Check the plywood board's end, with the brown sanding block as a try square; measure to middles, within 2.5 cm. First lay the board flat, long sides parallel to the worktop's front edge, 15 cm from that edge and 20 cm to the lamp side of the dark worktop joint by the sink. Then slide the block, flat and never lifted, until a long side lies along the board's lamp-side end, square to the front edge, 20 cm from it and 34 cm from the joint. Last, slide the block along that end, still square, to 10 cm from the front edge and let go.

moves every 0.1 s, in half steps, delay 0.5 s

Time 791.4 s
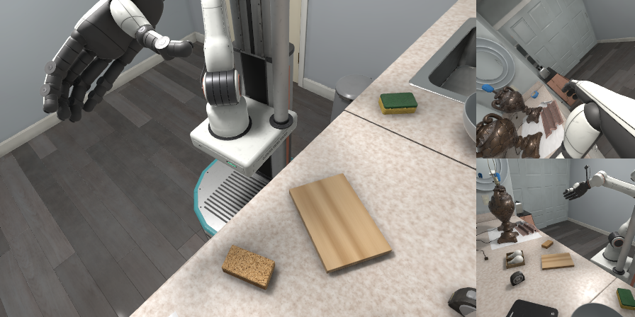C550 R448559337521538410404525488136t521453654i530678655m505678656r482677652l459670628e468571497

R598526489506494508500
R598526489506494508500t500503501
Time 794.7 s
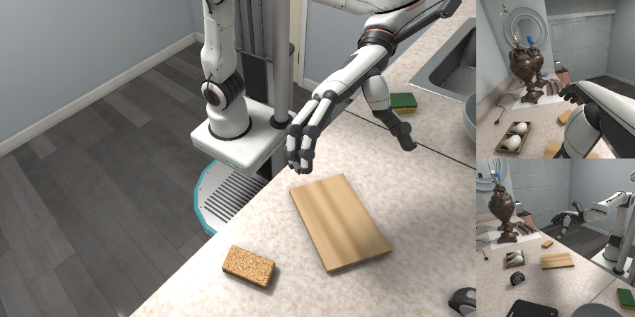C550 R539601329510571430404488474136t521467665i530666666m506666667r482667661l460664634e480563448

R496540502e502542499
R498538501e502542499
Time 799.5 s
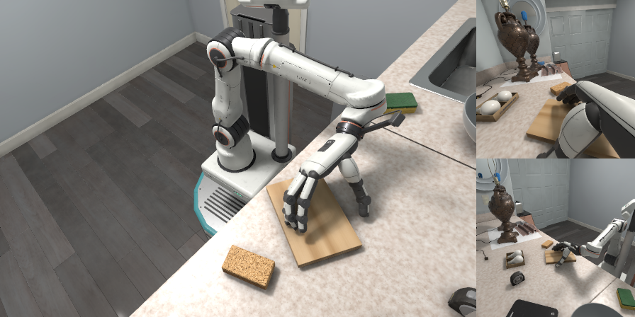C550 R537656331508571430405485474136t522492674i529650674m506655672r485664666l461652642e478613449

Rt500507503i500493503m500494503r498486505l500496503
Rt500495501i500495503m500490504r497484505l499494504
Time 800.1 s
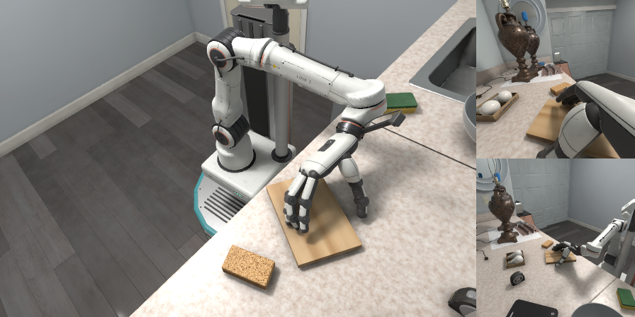C550 R537656331508571430405485474130t521497676i529646676m506651674r485662668l461650644e478613449

R471462509t500483493i500515493m500516494r497505497l500516490
R459470512t500482491i500515492m500514492r500520490l501517489
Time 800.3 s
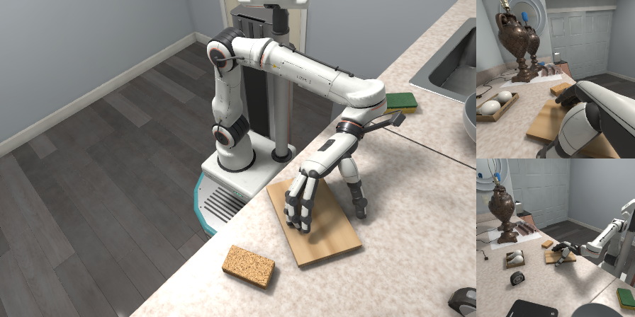C550 R537656331507571430405484474126t521496678i529642678m506644677r485658669l461648645e478613449

R455488512t500486492i500514490m500513491r502517491l498521485
R456504512t497493494i500509493r502512494l499513489
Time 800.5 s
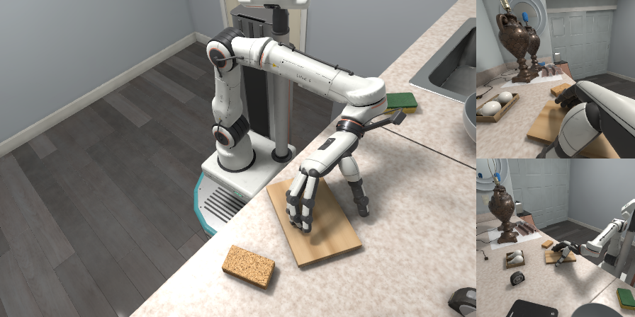C550 R537654331508571430405485474129t521491677i530642678m506642678r483648672l460642649e478613449

R468514508500502500500t500498497r501508496l499508494
R484514504
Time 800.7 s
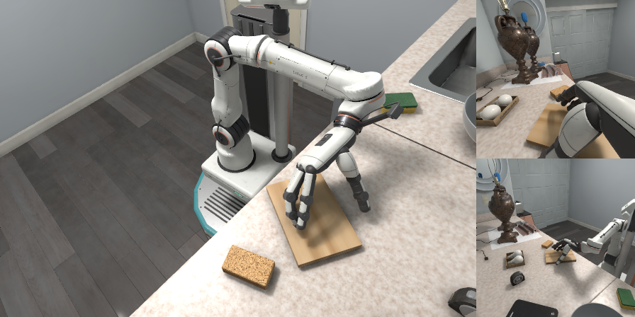C550 R535650331509571430405486473136t521484674i530649677m506651677r481642674l461641649e476612450

R495510503r500504498
hold
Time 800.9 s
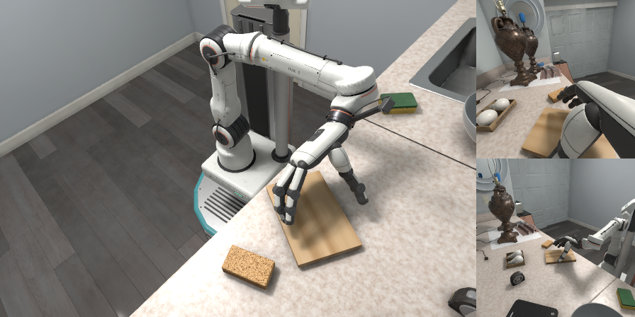C550 R530648333510571430404487473136t521471669i530660671m506660671r481655667l461653642e473612453

hold
hold
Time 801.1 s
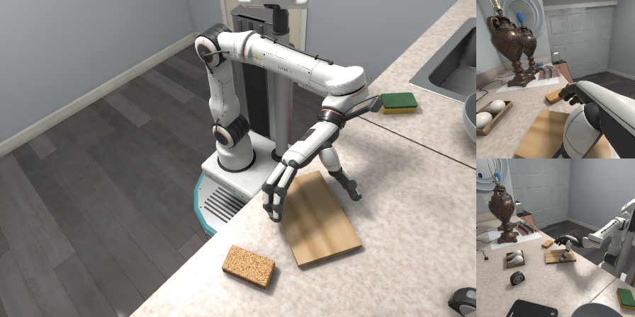C550 R526649334510571430404488473136t520468665i530665666m506666667r482662664l460662635e469612455

R498510501
R498520501
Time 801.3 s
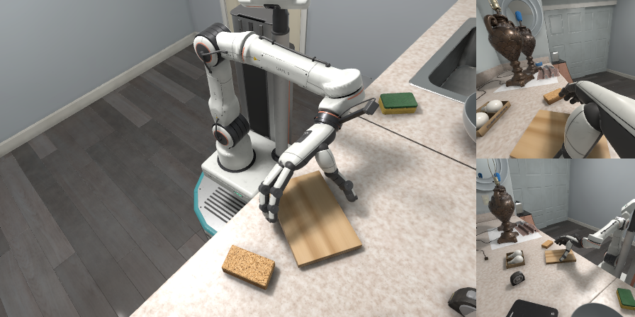C550 R525650334510571430404488474136t521468665i530666666m506666667r482666662l460663634e468612456

R498528501
R498530501t500502502i500497502m500497502r500498502l500497502
R498524501t500503502i500499500m500499500r500496503l500496503
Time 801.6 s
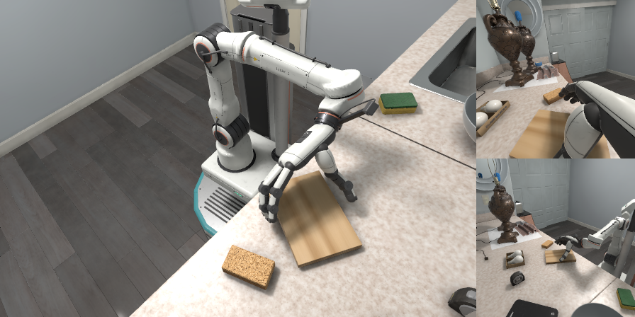C550 R525650334510571430404487474136t521468664i530666666m506666667r482667661l460663634e468612456

R498512501t500506502i500497501m500498500r500494504l500495504
Rt500502502i500496503m500496503r500496503l500498502
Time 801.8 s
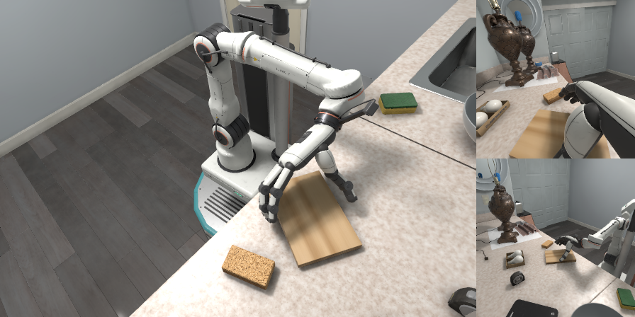C550 R525651334510571430404487474136t521468664i530666666m506666667r482667661l460663634e468612456

Rt500507505i500491507m500490507r500493505l500494505
R498496501t500508506i500490507m500490508r500489507l500490508
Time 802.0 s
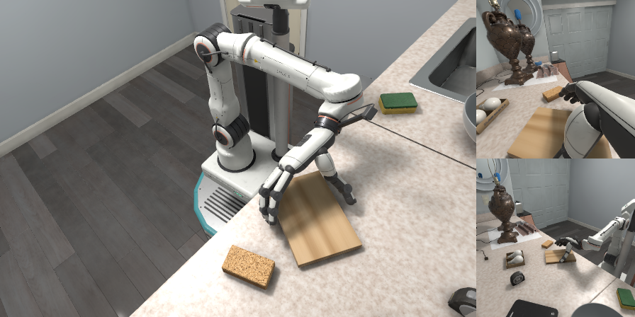C550 R525654334510571430404487474136t521468664i530666666m506666667r482667661l460663634e468612456

Rt500509505i500488507m500489507r500488506l500489508
Rt500506503i500488505m500489504r500488503l500492505
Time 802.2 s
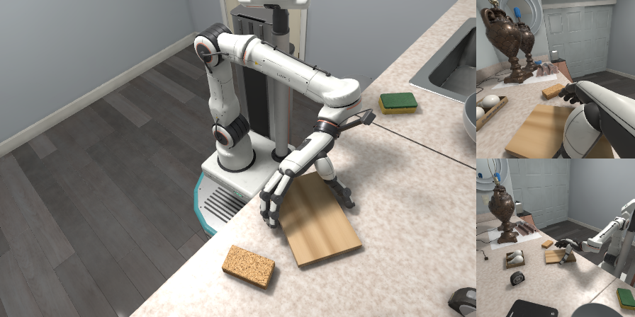C550 R525657334510571430404487474136t521469666i530664667m506665668r482665663l460660636e468612456

Rt500502501i500489503m500488502r500495501l500499500
R498500501t500503500i500501499m500501499r500499500l500499500
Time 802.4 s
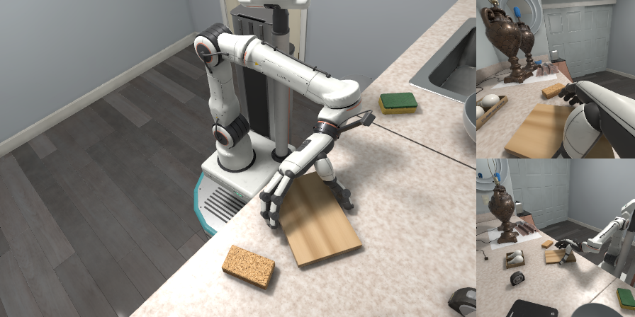C550 R525658334510571430404487474136t521472667i530662667m506664668r482661665l460658638e468612456

Rt500511502i500501499m500503499
Rt500518504i500498501m500501500
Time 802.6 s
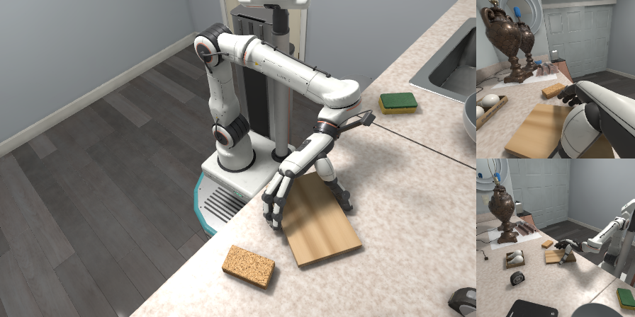C550 R525658334510571430404487474136t521476671i530656673m506656674r482656669l460653642e468612456

Rl500500501
Rt500518505i500493503m500494502r500496501
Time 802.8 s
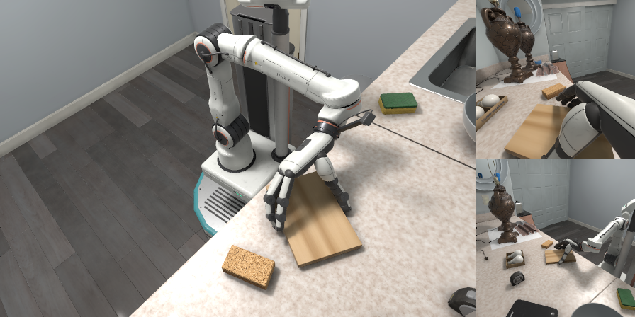C550 R524657334510571430404487474136t521479672i530649676m506650677r482648672l460650644e468612456

Rt499516504m500493502
Ri500496502l500495503
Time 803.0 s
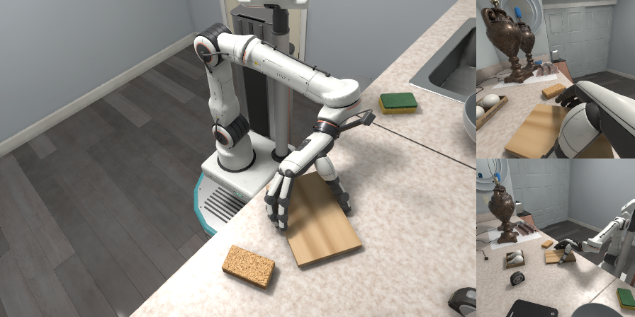C550 R524657334510571430404487474136t521479672i530644677m506646677r482647672l461649644e468612456

Rm500492501l500495503
Rt497515503r501494501
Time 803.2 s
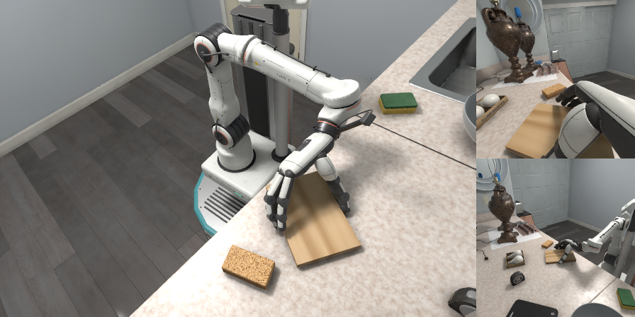C550 R525658334510571430404487474136t522483673i530646677m506649677r482648672l460650643e468612456

R499500503501496497500i500499500l500497502
R504500507501490497500m500493501
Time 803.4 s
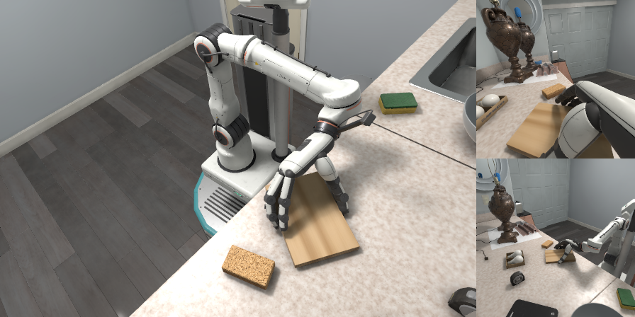C550 R524658334509571430404487474136t523485674i530642678m506649677r482649672l460652642e468612456

R508500511499482498500t496515503
R513500516499474498500t496514503r502494502l500495503
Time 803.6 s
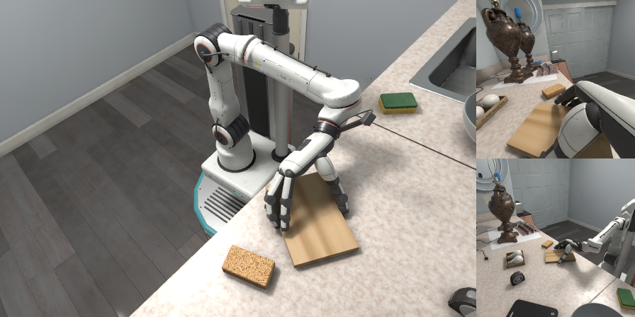C550 R524657334509571430404487474136t523486675i530639680m506649678r481649672l460652643e468612456

R515500519501466497500t495513502
R516502521501462497500t494512502i500501500m500494501
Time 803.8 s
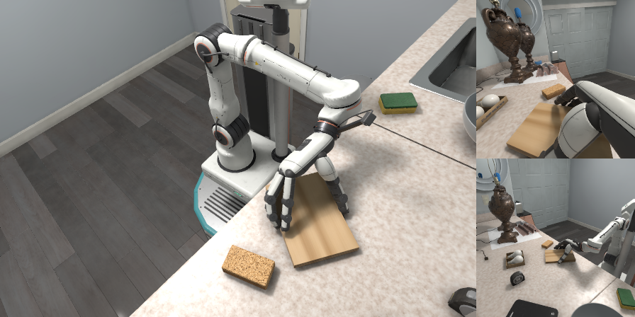C550 R524657334509571430404486474136t523486675i530638680m506648678r481649672l460651643e468612456

R516502521500462496500t498513503r501496501l500498501
R516502521502462495500t498518505i500494500m499489501r501496501
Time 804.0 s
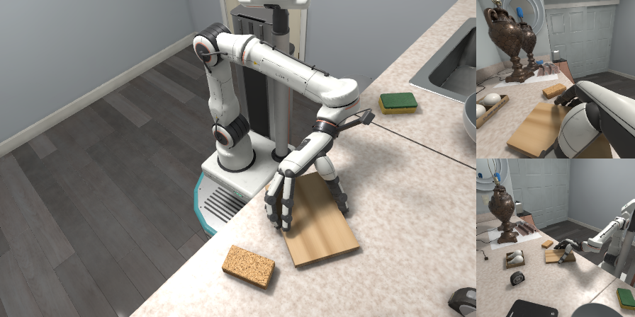C550 R525657335511571431405487471136t524486675i530637680m506649677r481649672l460651643e467612457

R517504523503460496500r501499500
R518504522503460496500t497518504i500494500m499489501l500499500
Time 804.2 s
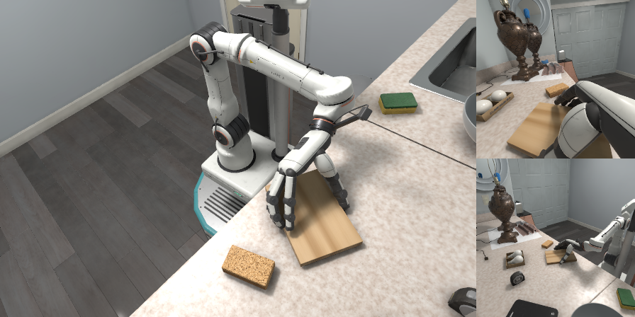C550 R527657336517571432408486463135t524487675i530637680m506648677r481649672l460651644e463612460

R518504522503460496500t495517503m499488501
R517504520503460496500t494516503m500486501
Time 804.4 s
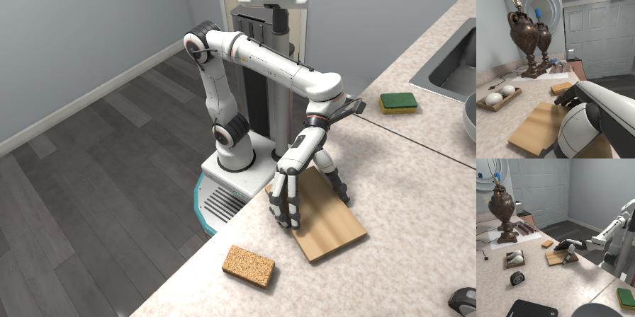C550 R529657338525571434414485451133t524488676i530638680m507647678r481650672l460649644e458613464

R517504520503460496500t493515502r502495501
R518506522503460496500
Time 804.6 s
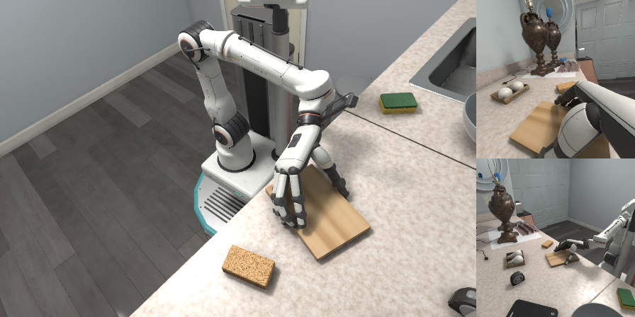C550 R531657341534571438421486440130t525490677i530637680m507646678r481651672l460649644e453614469

R518506522503460496500
R517506520503462496500
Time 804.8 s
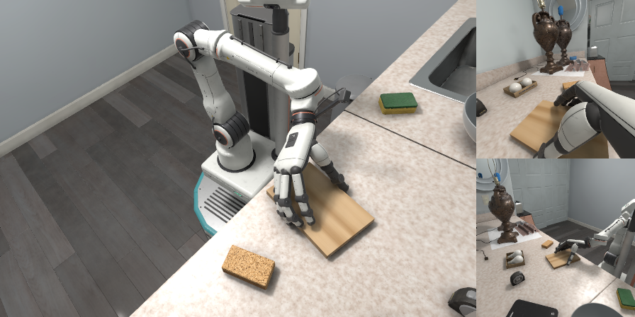C550 R533657343542571444430486430126t527492678i530632680m506648677r481653671l460649644e449615473

R516504518503464496500
R516504517504468498500
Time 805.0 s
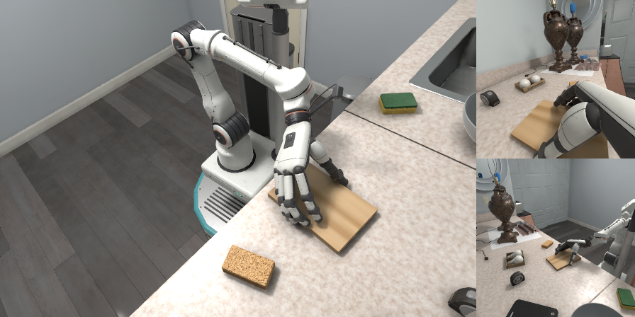C550 R536657346549571450440486421125t527493678i530631680m506649677r481654671l460650643e446617477

R515504515504470498500t493514503r502496501
R515504515504472498500
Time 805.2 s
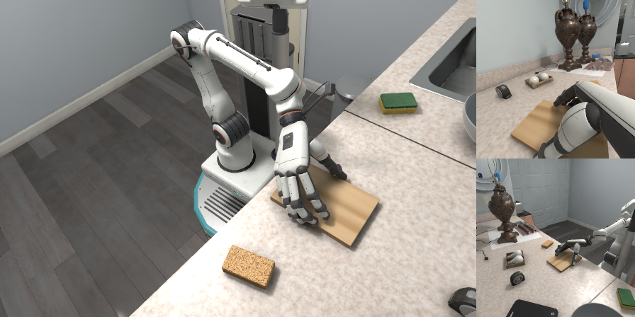C550 R538657348556571457452486414125t526493678i530631680m507649677r481654671l460650643e444619482

R515506515504472498500t493513502i500501500
R516506514504470498500
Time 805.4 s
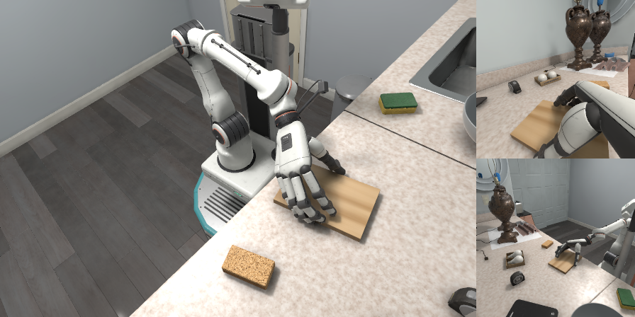C550 R540657351561571465463486408125t526493678i530631680m507649677r481654671l461650643e444620486

R517506516504468498500
R517506516504466498500t493515503i500499500
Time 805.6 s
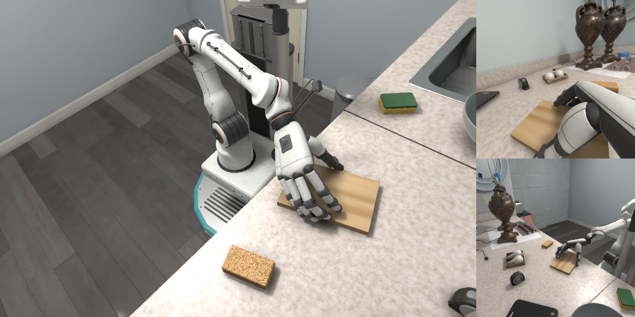C550 R541657353564571472474486405126t526493678i530631680m507648677r481654671l461650643e446621488

R519504519504464498500
R522504520504462498500
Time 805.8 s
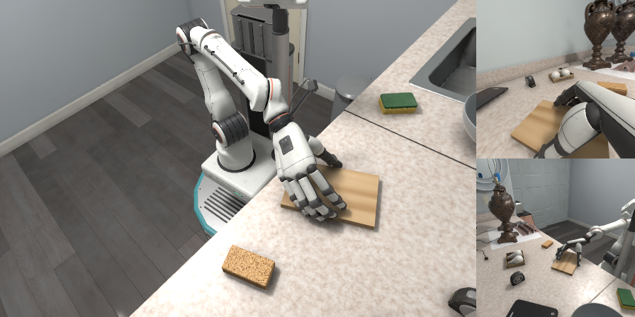C550 R543657355567571478483486402126t525492678i530631680m507648677r481654671l460650643e448621489

R522504520504460498500
R521504518504458498500
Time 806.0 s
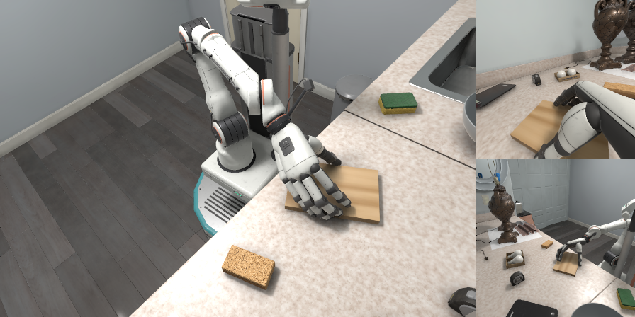C550 R544657356568571485492486401126t525492678i530632680m506648677r481654671l460650643e450620490

R519504519504460498500
R519504519504460500500
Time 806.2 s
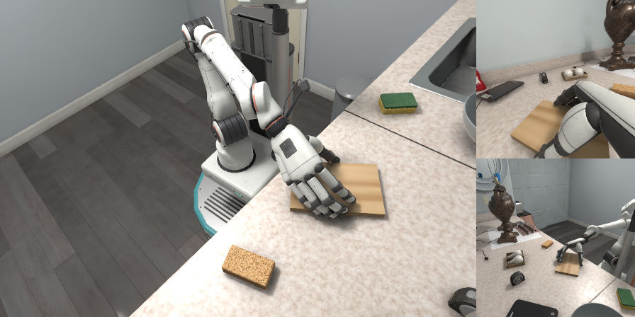C550 R546657358570571492503486401126t525492678i530632680m506648677r481654671l460650643e453619489

R519504519504458500500
R518504518504458498500
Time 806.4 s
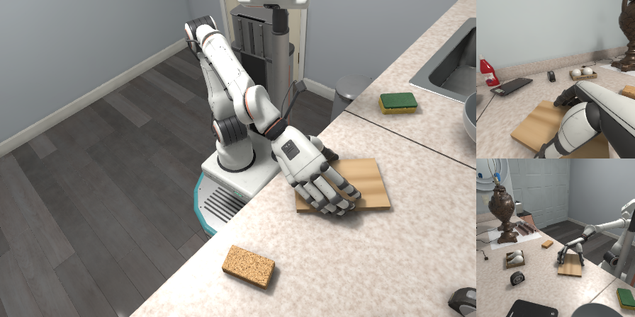C550 R548657361570571501515486402126t525492678i530631680m506648677r481654671l460650643e455618488

R518504518504460498500t495514503m501486502r500495501
R518502518504462500500
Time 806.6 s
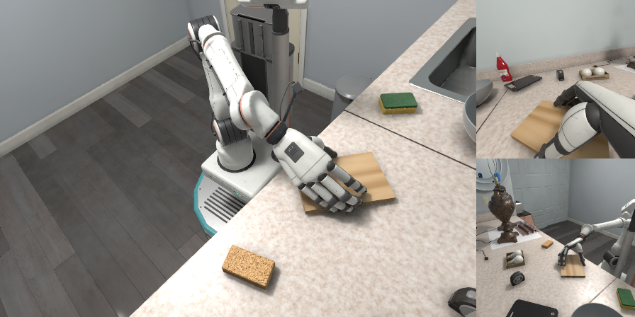C550 R550657363569571511529486405126t525492678i530631680m506648677r481654671l460650643e458617484

R517502516503466501500
R515504515502470499500r501497501l500499501
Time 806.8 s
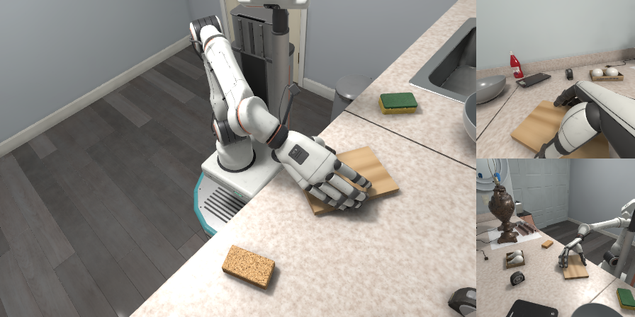C550 R552657366567572520541486410126t524492678i530631680m506648677r481654671l460650643e461615479

R509504513502478499500
R505504509503486501500
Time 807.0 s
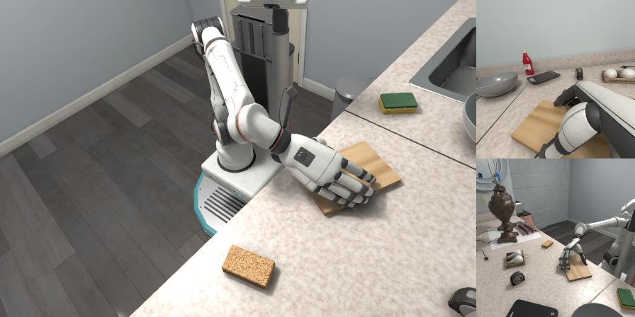C550 R553657368564571529554486417126t524492678i530631680m506648677r481654671l460650643e463614473

hold
R502504504503494501500
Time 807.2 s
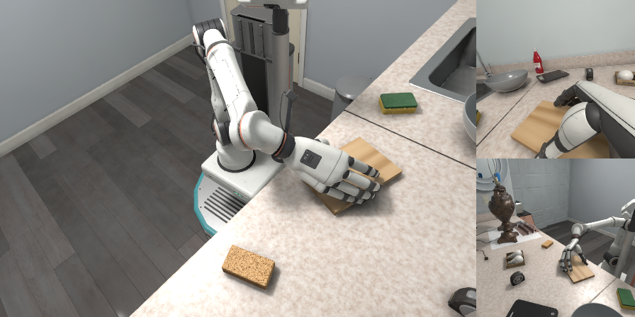C550 R555657370559571537564487424127t524491677i530631680m506648677r481653671l460650644e465612468

hold
hold
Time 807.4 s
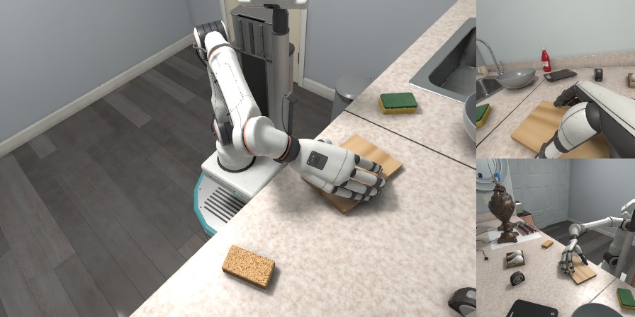C550 R556657371555571543571486431126t524491677i530631680m507648677r481653671l460650644e466612463

R499502503503494501500
R497502504503490501500
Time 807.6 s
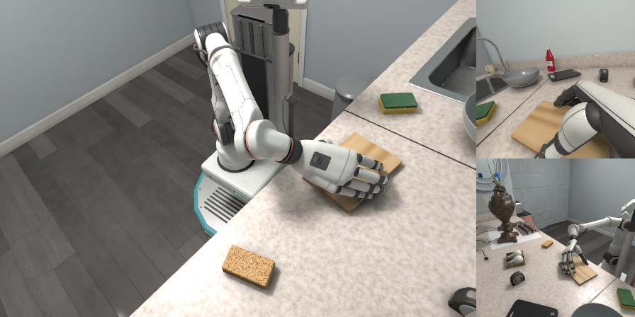C550 R557657372553571545574487434126t524492677i530631680m507648677r481653671l460650644e466612461

R497502504503484501500t496514502r500496501
R496502505503482501500
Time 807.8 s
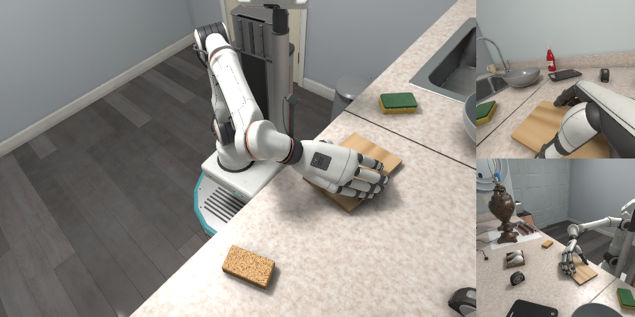C550 R557657372553571546574486434126t524492677i530631680m507648677r481653671l460650644e466612461

R496502502503486501500
R496502502501490502500
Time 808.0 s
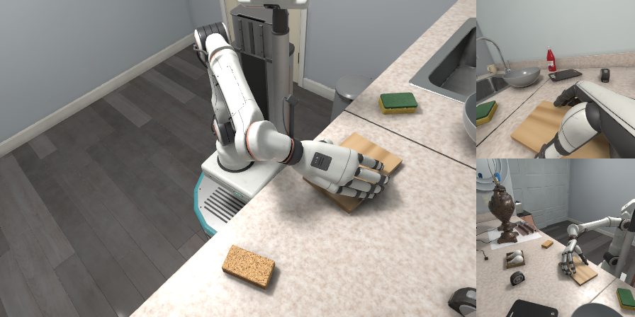C550 R557657372553571546574486435126t524491677i530631680m507648677r481653671l460650644e467612460

Rt497513503i500501500l499498501
Rt497512502m501488501
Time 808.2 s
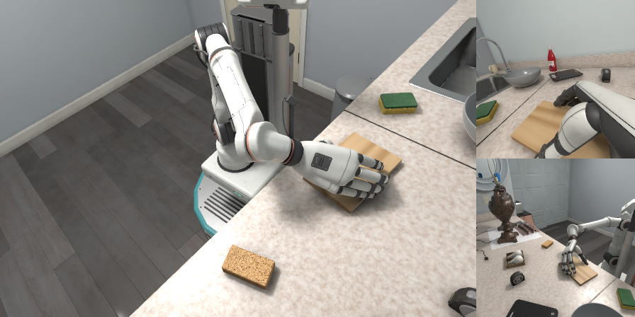C550 R557657372552571547576487436126t524491677i530631680m507648677r481653671l460650644e467612459

R499502503
Rt497513503m500487501
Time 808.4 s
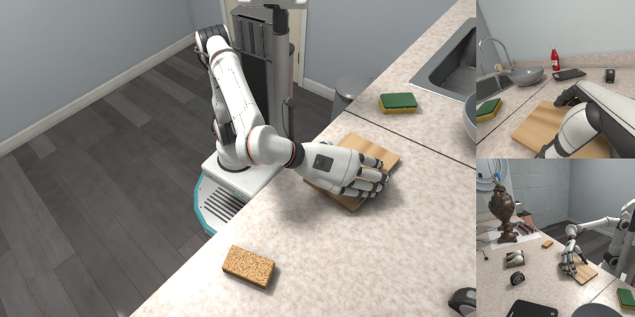C550 R556657373550571550579486440126t524491677i530631680m507647677r481653671l460650644e468612457

Rt497510503i500499500m500491501r500497501
R497502504503498501500t499503501i500499500m500497500r500499500l500500501
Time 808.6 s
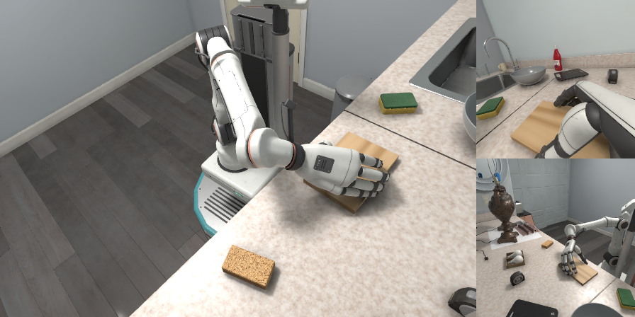C550 R556657373548571551581486443126t524491677i530631680m507647677r481653671l460650644e468612455

R499500503t500499500i500501500m500501500r500501500l500501500
R499498503t500498499i500502500m500501500r500501499l500501499
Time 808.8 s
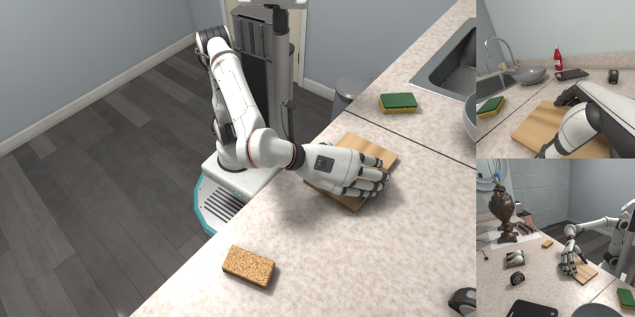C550 R556657373548571551581486443127t524491677i530631680m507647677r481653671l460649644e468612455

Rt500498499i500503500m500502500r500502499l501499500
R499496503t500497499i500503500m500503500r500503498l501500500
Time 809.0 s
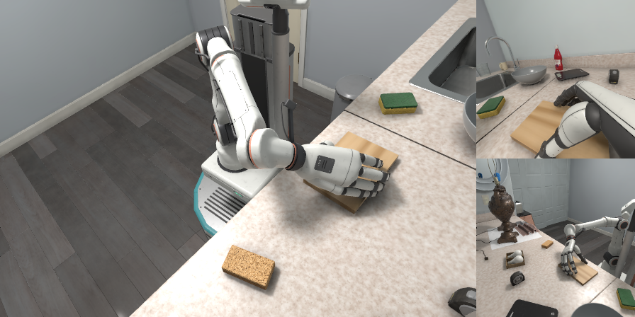C550 R556657373548571551581487443127t524491676i530632680m507647677r481653671l460649644e468612455

R498492501t499494498i500509499m500506498r501506496l500506496
R494478497t498488495i500518494m500511495r501509493l499512492
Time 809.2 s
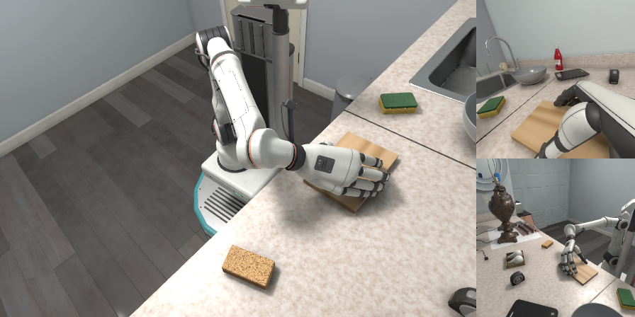C550 R556657373548571552581487443127t524491677i530631680m506648677r480653671l460650644e468612455

R485464490498500501500t498484492i500521491m499513492r501512491l500512490
R468452474489500508500t498488493i500517492m499508495r501510493
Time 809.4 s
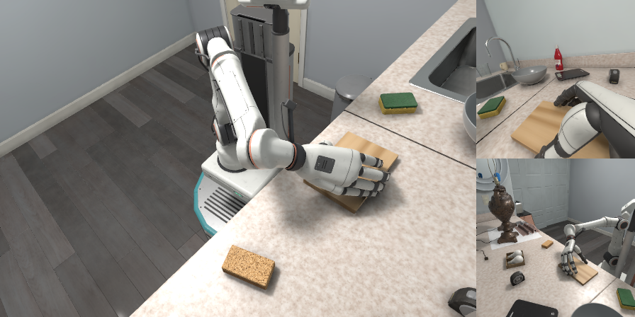C550 R556657373547571552581487443129t524490677i530632680m507648677r480654670l460651644e468612454

R450450456479500516500i500513493r501505497l499505496
R440456450474500520500t500498499i500506496r501499501l499502498
